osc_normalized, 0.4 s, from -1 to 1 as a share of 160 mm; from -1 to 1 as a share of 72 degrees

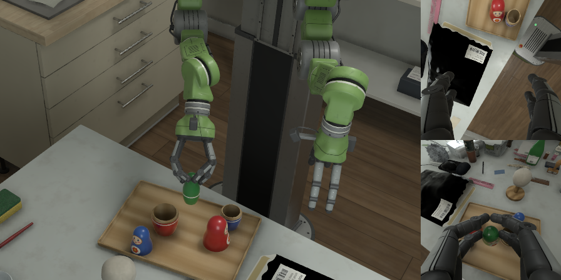R 469 121 190, 58 38 -72, 54 -84 0, 0, tips 18 -9 143, 18 7 142, -18 21 146, -18 -22 146. L 355 391 259, 5 -2 -100, -86 -50 -4, 126, tips 18 74 147, 18 -74 147, -18 -74 147, -18 74 147. Base. Camera 1352 777 1247, -63 -43 -65, -60 80 5

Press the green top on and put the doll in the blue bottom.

[-0.291, 0.444, -0.056, -0.004, -0.003, 0.086, 1.00, 0.000, 0.000, 0.000, 0.000, 0.000, 0.000, 0.000, 0.000, 0.000, 0.000, 0.000, 0.000, 0.000, 0.000, 0.000, 0.000, 0.000, 0.000, -1.00, 0.000, 0.000, 0.000, 0.000, 0.000, 0.000, 0.000, 0.000, 0.000, 0.000, 0.000, 0.000, 0.000, 0.000, 0.000]
